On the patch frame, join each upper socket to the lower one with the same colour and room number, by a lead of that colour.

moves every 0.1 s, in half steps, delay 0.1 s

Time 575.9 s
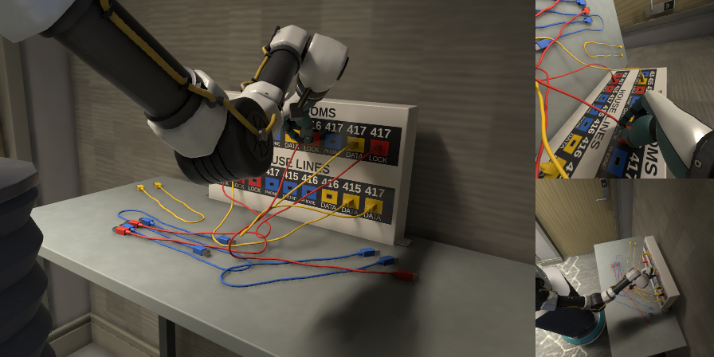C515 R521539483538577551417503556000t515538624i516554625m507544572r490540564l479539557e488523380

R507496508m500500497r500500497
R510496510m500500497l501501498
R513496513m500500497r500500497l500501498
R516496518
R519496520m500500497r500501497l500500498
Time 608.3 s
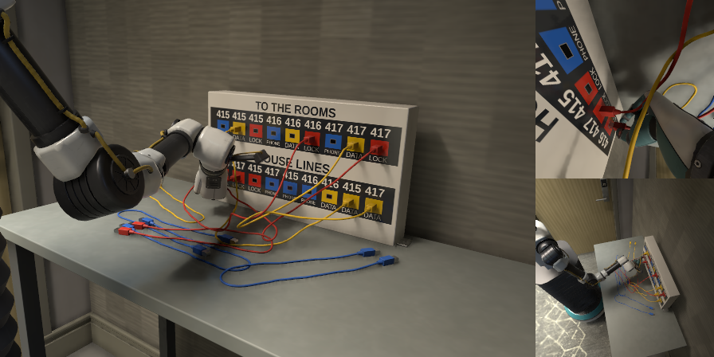C515 R470572521485504599496600495001t514534625i516557626m507545564r490543557l478541552e441543402

R507488511490494510500t502516495i503484494
R507490513m500500499
R506492512i502483494
R502492510
hold
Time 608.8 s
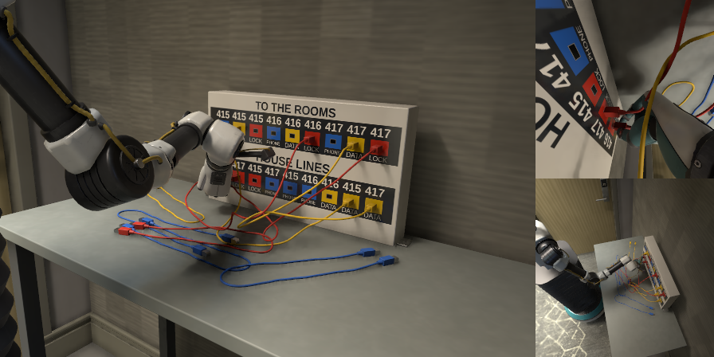C515 R472571522481509598491599489001t513535625i516558627m507545563r490543556l478542551e444540406

hold
R499494507t504513496i503484494m500500501
R496494505t503505498i501493497m500500502r500498504l500499501
R493494499t502497500i500503499m500499506r500496506l500499504
R486496491t502494500i500506499m500499506r500498505l501498505
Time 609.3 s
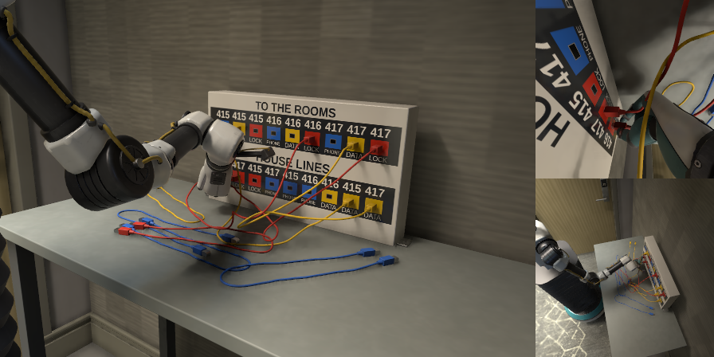C515 R471571522481509598491599490001t514535624i516558626m507545564r490542558l478541552e444540406

R483496483t501493500i499507499r500500503
R481498479i499506499r500500502l500499502
R487498484t500498500i499502500m499500502r500500502l500500502
Rr500500502l500500502
Rt500501500m500500502r500500502
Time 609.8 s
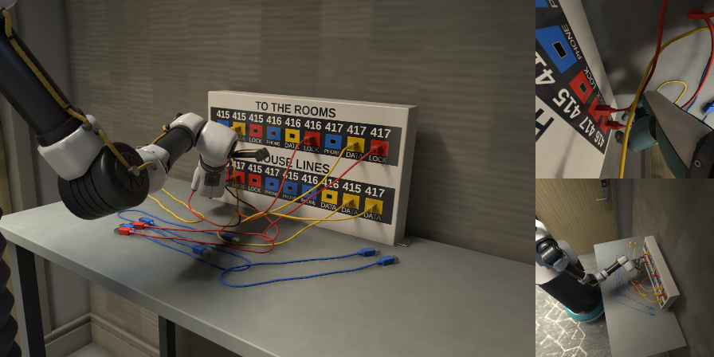C515 R468571519481508598491599490011t515528624i515566625m506544570r490540563l478540557e443542401

Ri500499500m500500502r500500502l500500502
Rm500500502
Rm500500502
Rm500500502l501499501
Rt500505500i501495500
hold
Ri500495500
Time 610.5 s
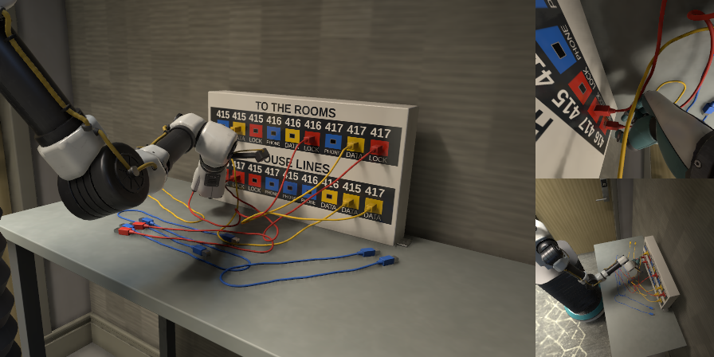C515 R469571519481508598491599490007t515531624i515563626m506544574r490540566l479539560e443542401

Rt500504500i500495500
Rt500504500i500495500
Rt500504500i501494500
Rt500505500i501494500
Rt500502499i500497499
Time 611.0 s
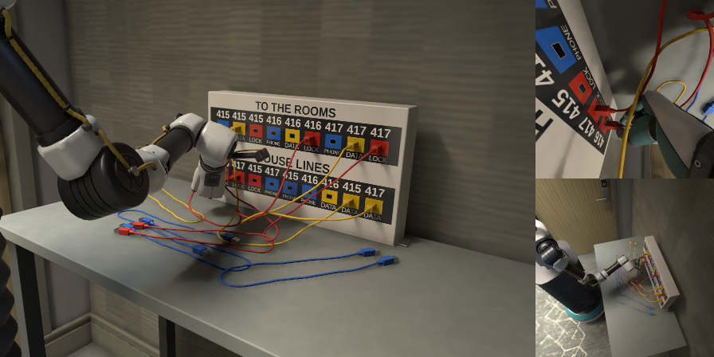C515 R469571519481508598491599490000t515536625i516556626m506544574r490540566l479539560e443542401

Rt501511497i502489496m500500499r500500499l500500499
R497496500t502519493i503481492m500500497r500500497l500500497
Rt502523492i504477491
Rt502515495i503484494m500500497r500500497l501500497
R497494503t501508498i502491497m500500497r500500497l501501497
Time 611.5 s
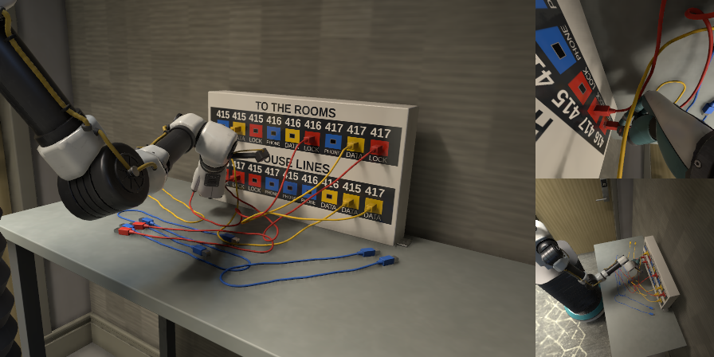C515 R468571519481508598491599490000t515539624i516553626m506544571r490540563l479539557e443542401

R501492508m500500497
R504490514i501491497m500500497r500501497
R507490516m500500497l500501499
R509488520m500500499r499501499
R512486523r499501500
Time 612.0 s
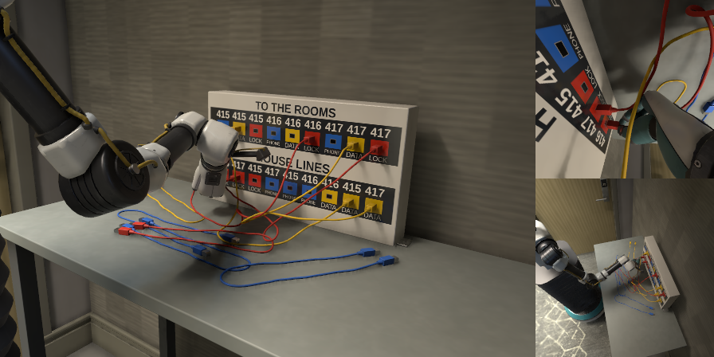C515 R469571519481509598491599489000t513539624i516555626m506544567r491541560l479540554e443542403

R513486526m500500501r499501501l500500501
R512486530m500500502
R510484529t503507498r500500501
R507484529r500500501
R507486529l500499501
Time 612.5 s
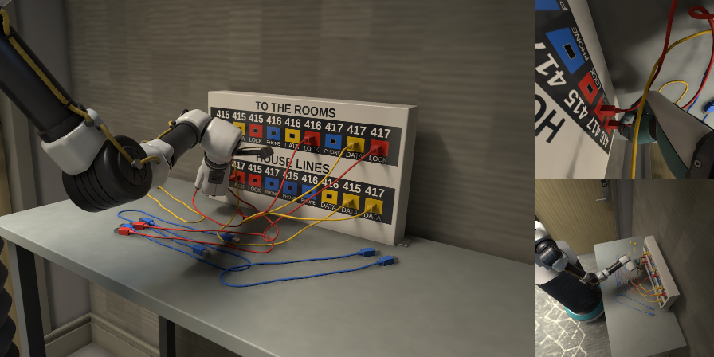C515 R470570520481510598490599488000t512542624i516558627m506544569r490541561l479541555e444540405

hold
hold
R504492521
R499496514
R495500509
R492500504
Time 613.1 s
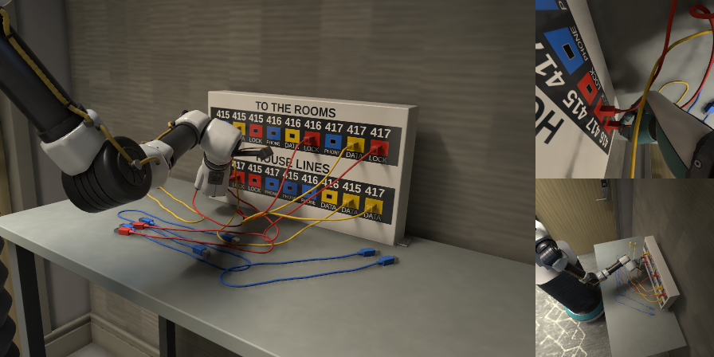C515 R470571520481509598491599489000t513540624i516556627m506544569r490541561l478540556e444541405

R490500502
R492498501
hold
hold
R497496500m500500501
R501496496t501503498i500495498m500500502r500499501l501500501
